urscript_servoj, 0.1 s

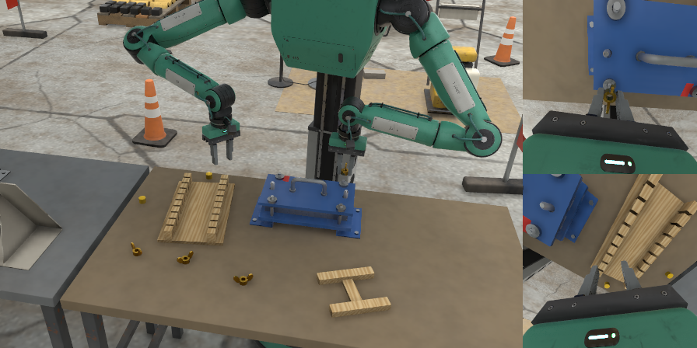R joints 51 55 -89 128 53 -80 15, 369 -218 1031, 0 1 -100, 87 -49 0, 43. L joints 18 43 -78 138 26 -97 93, 217 143 1001, 0 0 -100, 15 -99 0, 23. Torso joints 911. Base. Camera 1626 506 1879, -77 -36 -53, -43 90 1
servoj([0.8934, 0.9588, -1.5514, 2.2276, 0.9292, -1.3905, 0.2665]) # right
rq_move(156) # right
servoj([0.3089, 0.7542, -1.3648, 2.4010, 0.4478, -1.6953, 1.6182]) # left
rq_move(202) # left
set_torso([0.911])
set_base([0.000, 0.000, 0.0000])

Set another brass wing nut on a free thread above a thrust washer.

servoj([0.9320, 0.9221, -1.5571, 2.1528, 0.9660, -1.3737, 0.0926]) # right
servoj([0.2981, 0.7560, -1.3712, 2.3710, 0.4323, -1.6632, 1.6075]) # left
rq_move(255) # left
set_base([0.000, 0.000, 0.0001])
